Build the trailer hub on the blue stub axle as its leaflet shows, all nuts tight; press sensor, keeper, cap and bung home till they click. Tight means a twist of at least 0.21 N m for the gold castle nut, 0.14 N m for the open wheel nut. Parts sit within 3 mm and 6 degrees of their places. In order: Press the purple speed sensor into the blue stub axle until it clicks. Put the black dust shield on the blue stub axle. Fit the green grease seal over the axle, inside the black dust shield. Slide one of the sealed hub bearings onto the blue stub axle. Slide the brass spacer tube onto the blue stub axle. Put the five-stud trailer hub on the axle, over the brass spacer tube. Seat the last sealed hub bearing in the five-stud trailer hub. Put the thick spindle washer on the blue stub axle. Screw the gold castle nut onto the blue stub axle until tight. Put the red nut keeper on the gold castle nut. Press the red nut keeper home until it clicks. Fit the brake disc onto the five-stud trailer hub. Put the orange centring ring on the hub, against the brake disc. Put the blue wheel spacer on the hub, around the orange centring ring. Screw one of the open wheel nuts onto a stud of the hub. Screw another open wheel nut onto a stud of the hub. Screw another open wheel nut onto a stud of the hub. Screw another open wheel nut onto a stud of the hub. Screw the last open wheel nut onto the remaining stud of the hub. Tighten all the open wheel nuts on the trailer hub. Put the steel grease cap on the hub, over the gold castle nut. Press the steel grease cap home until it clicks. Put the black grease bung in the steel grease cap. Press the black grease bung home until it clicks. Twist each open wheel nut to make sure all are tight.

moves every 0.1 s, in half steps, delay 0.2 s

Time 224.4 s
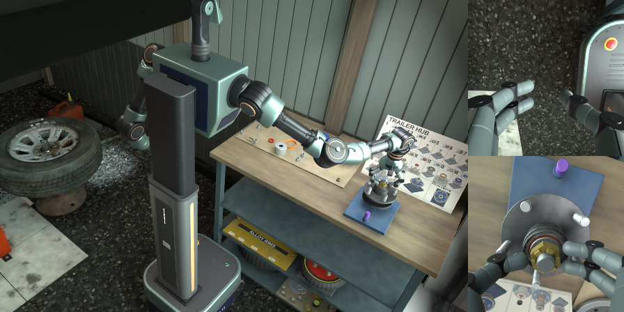C539 R673767545500600500405499532036t500472629i512526631m488526631e599708516 L423865630489599506574512433030t500524645i512477647m488477647e405742588

R498496500500480500500t500507500i500495500m500495500
R498496500500484498500i500495500m500495500
Rt500500501i500495500m500495500
R496498499500506500500t500499499i500499499m500499499
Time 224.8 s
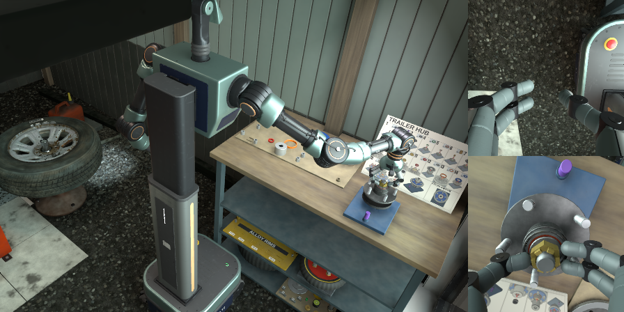C539 R673767545499600500403499525029t500477629i512523631m488523631e599708516 L423865630489599506574512433030t500524645i512477647m488477647e405742588

R496498499500520500500t500503498i500497498m500497498
R498498498500556500500t500507496i500495497m500495497
R498498498500592500500t500508496i500494497m500494497
R498496498500614500500t500506498i500495499m500495499
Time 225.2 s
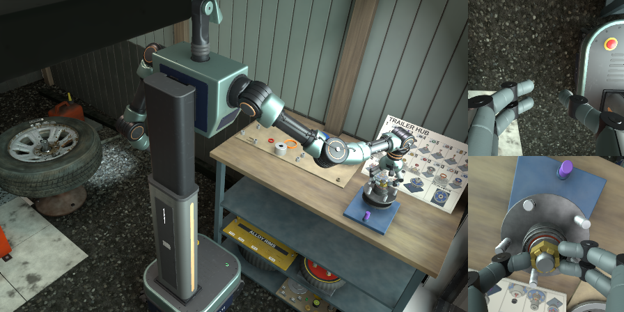C539 R673767545500600500404500528027t500477629i512521630m488521630e599708516 L423865630489599506574512433030t500524645i512477647m488477647e405742588

R498496498500616500500
R496496499500614500500t500507497i500495499m500494498
R496498499500614500500t500508496i500493497m500492497
R496498499500616500500
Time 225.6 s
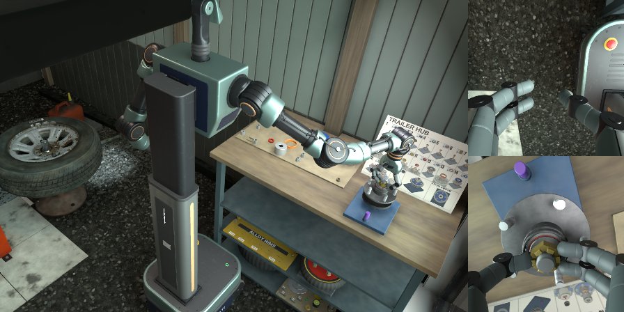C539 R673767545500600500448500586025t500478629i512520630m488520630e599708516 L423865630489599506574512433030t500524645i512477647m488477647e405742588

R496498499500614500500t500509496i500493497m500491497
R496498499498618500500
R496498499498616500500
R496498499500618500500
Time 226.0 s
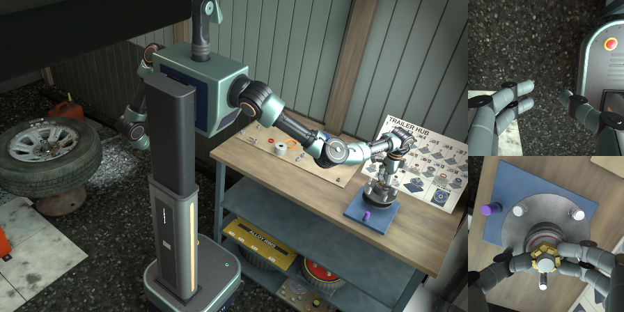C539 R673767545500600501528499596025t500478629i512520630m488520630e599708515 L424865630489599506574512433030t500524645i512477647m488477647e405742588

R496498501500616500500
R496498501500616500500
R496498501500618500500
R496498501500620500500
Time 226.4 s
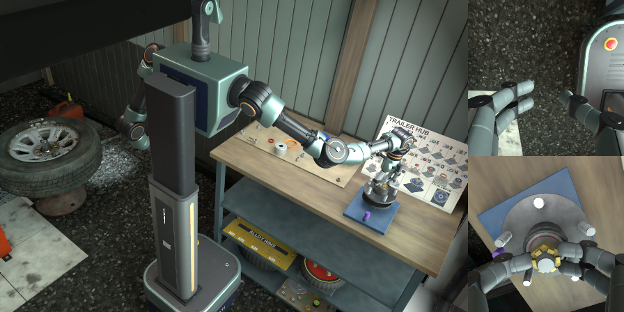C539 R673767544500600500590500543025t500478629i512520630m488520631e599708516 L424865630489599506574512433030t500524645i512477647m488477647e405742588

R496498501500620500500
R496498501500622500500
R496498501500622500500
R496498501500620500500
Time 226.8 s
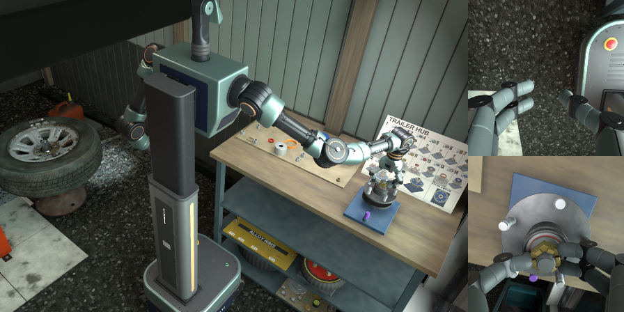C539 R673767544500600500591500460025t500478629i512520630m488520631e599708516 L424865630489599506574512433030t500524645i512477647m488477647e405742588

R496498501500622500500
R498498500500620500500
R498498500500616500500
R498498500500616500500
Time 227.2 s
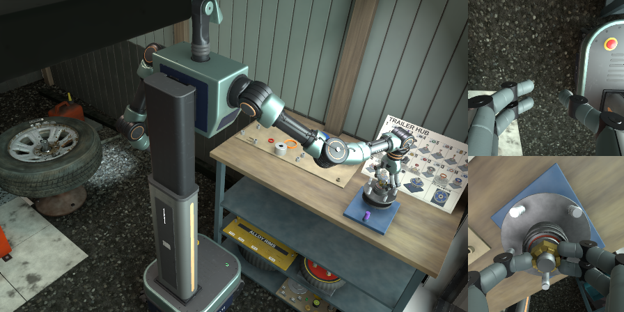C539 R673767544500600500526500403024t500478629i512520630m488520631e599708516 L424865630489599506574512433030t500524645i512477647m488477647e405742588

R498498500500616500500
R498498500500604500500
R498498500500560500500
hold
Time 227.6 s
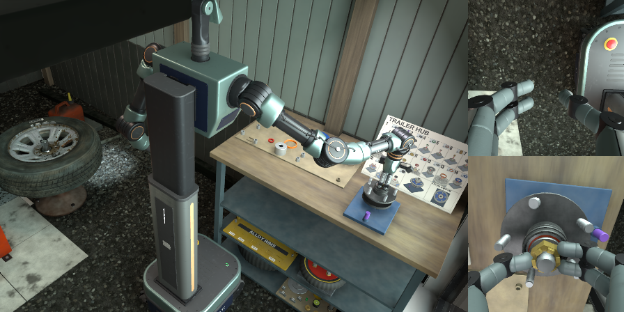C539 R673768545499600500445500416024t500478629i512520630m488520631e599708516 L423865630489599506574512433030t500524645i512477647m488477647e405742588

hold
R498498500500500498500t500508496i500494498m500492497
Rt500504498i500497499m500496498
Rt500499500i500501500m500501500
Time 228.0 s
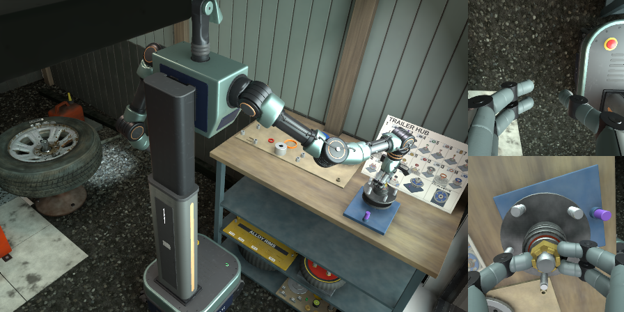C539 R673768545499600500425499433024t500478629i512520630m488520631e599708516 L423865630489599506574512433030t500524645i512477647m488477647e405742588

Rt500498500i500502500m500502500
Rt500497500i500503500m500503500
Rt500496500i500504500m500504500
Rm500504500
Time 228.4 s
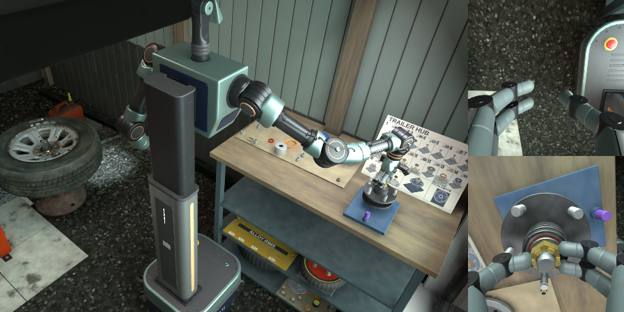C539 R673768545500600500425500434027t500477629i512521630m488521631e599708516 L423865630489599506574512433030t500524645i512477647m488477647e405742588

hold
hold
Ri500501500
hold
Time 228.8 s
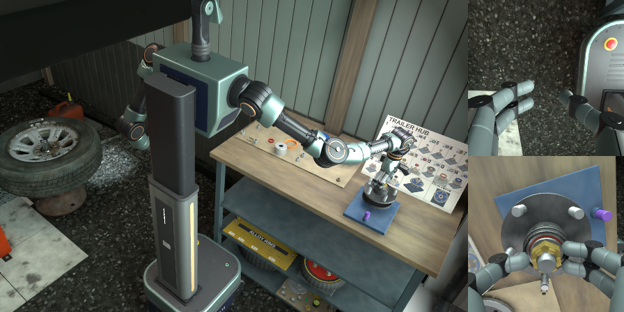C539 R673768545500600500425500434035t500473629i512525631m488526631e599708516 L423865630489599506574512433030t500524645i512477647m488477647e405742588

R498496498500484500500
R498496498500462500500
R496496501500432500500
R496496501500404500500
R496496501500390500500
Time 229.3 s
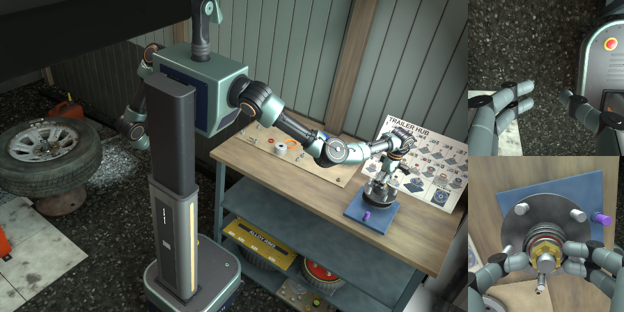C539 R673768545500600500434500425036t500473629i512526631m488526631e599708516 L423865630489599506574512433030t500524645i512477647m488477647e405742588

R498498500500386500500
R498498500500384500500
R498498498502384500500
R496496499502384500500
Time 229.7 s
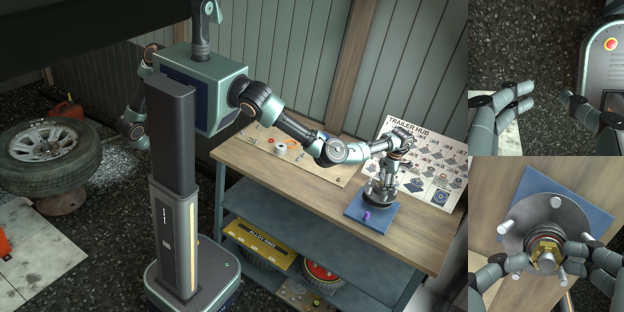C539 R673768545499600499503499400036t500473629i512526631m488526631e599708516 L423865630489599506574512433030t500524645i512477647m488477647e405742588

R496496499500384500500
R496496499500386500500
R498498500500386500500
R498498500500384500500
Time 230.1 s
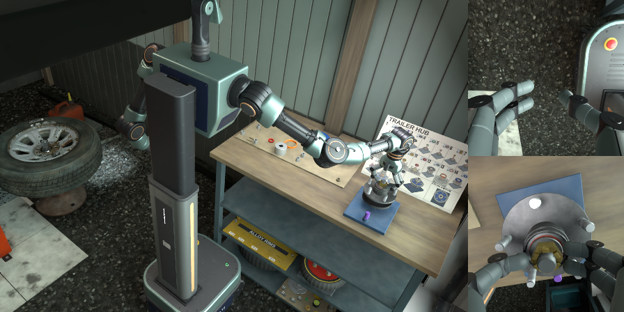C539 R673768545500600500577500436036t500473629i512526631m488526631e599708516 L423865630489599506574512433030t500524645i512477647m488477647e405742588

R498496500502384500500
R498496498502384500500
R498496498500384498500
R496498499500384498500
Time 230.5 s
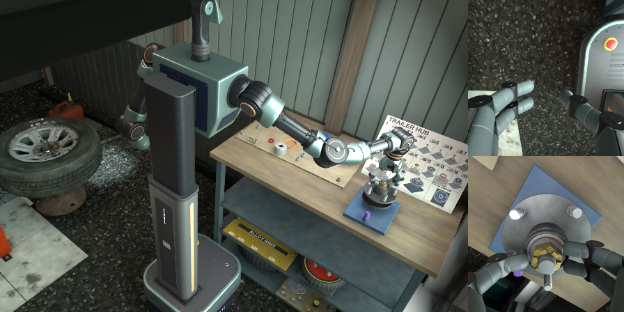C539 R673768545500600500599500514036t500473629i512526631m488526631e599708516 L423865630489599506574512433030t500524645i512477647m488477647e405742588

R498496498500386500500
R498496500500384500500
R498498500500382500500
R496498501500386500500
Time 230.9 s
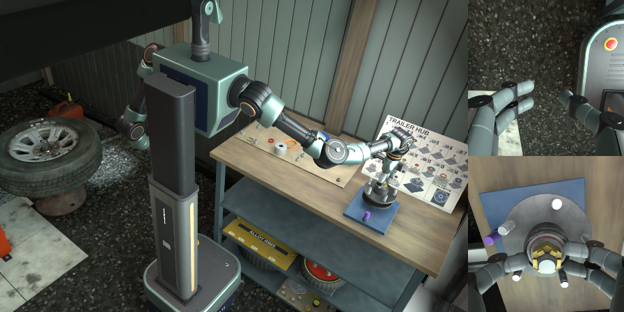C539 R673768544500600500557500582036t500473629i512526631m488526631e598708515 L423865630489599506574512433030t500524645i512477647m488477647e405742588

R498496500500382500500
R498496500500382500500
R498498498500384500500
R496498499500386500500
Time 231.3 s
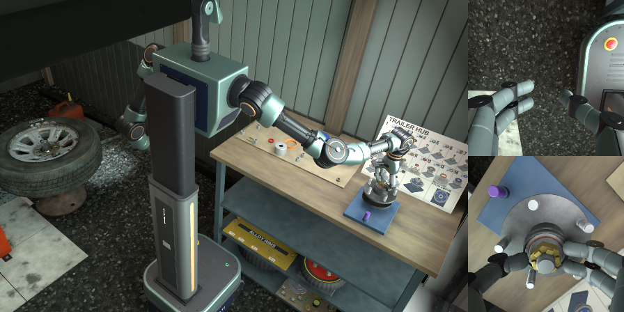C539 R673768545500600500475500597036t500473629i512526631m488526631e599708515 L423865630489599506574512433030t500524645i512477647m488477647e405742588

R496496501500384500500
R498496500500416500500
R498496500500462500500
hold
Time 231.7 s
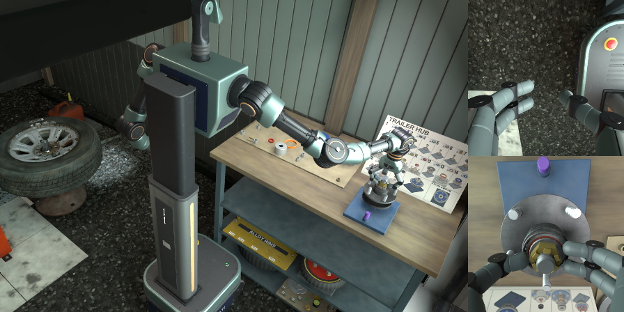C539 R673768545500600500412500547036t500473629i512526631m488526631e599708516 L423865630489599506574512433030t500524645i512477647m488477647e405742588

hold
R498498498500492498500t500502500i500498500m500498500
R498498498500484498500t500505500i500495500m500495500
R496496499502486500500m500495500
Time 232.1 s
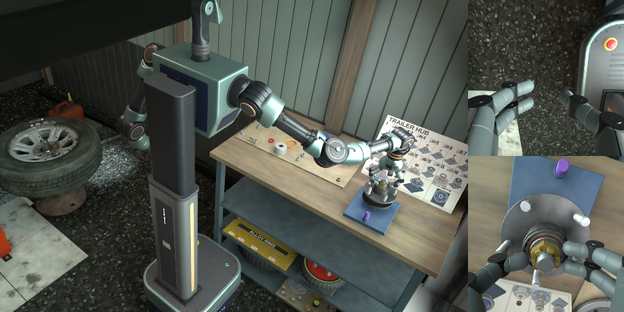C539 R673767545499600500405499531036t500473629i512526631m488526631e599708516 L423865630489599506574512433030t500524645i512477647m488477647e405742588

R496496501t500504500i500495500m500495500
R498496500500506500500t500498500i500495500m500495500
R498498500500520500500t500499499i500499499m500499499
R498498500500554500500t500503498i500497498m500497498
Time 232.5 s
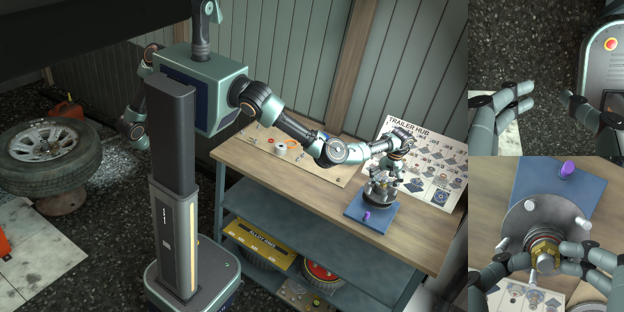C539 R673767545500600501403500523027t500477629i512521631m488521631e599708515 L424865630489599506574512433030t500524645i512477647m488477647e405742588

R498498498500590500500t500508497i500494497m500494497
R498498498500608500500m500494497
R496498499500610500500t500506497i500496498m500496498
R496498499500610500500t500506497i500495498m500495498
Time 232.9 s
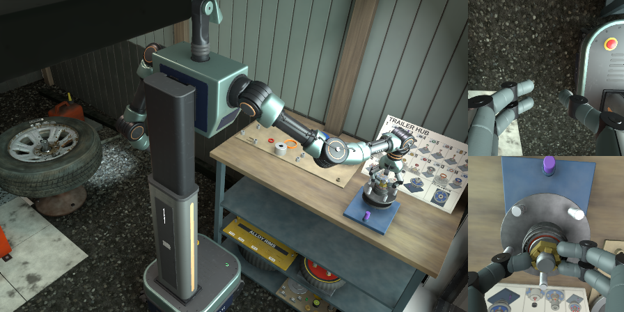C539 R673768545500600501418500557025t500477628i512519630m488519630e599708515 L423865630489599506574512433030t500524645i512477647m488477647e405742588

R496498499500610500500
R496498499500614500500t500509497i500492498m500493498
R496498499500612500500
R496498501500612500500
